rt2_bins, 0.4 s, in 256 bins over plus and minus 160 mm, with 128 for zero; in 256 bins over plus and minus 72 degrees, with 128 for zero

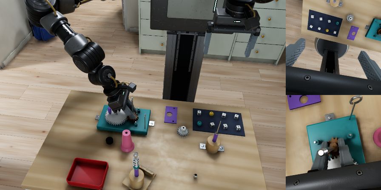R 461 -207 833, 1 50 -87, 100 -2 0, 21. L 450 84 1140, 0 0 -100, 0 -100 0, 110. Base. Camera 1091 -86 1554, -71 -9 -70, -12 99 0

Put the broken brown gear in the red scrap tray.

0 128 128 165 128 128 128 230 128 128 128 128 128 128 0 128 128 128
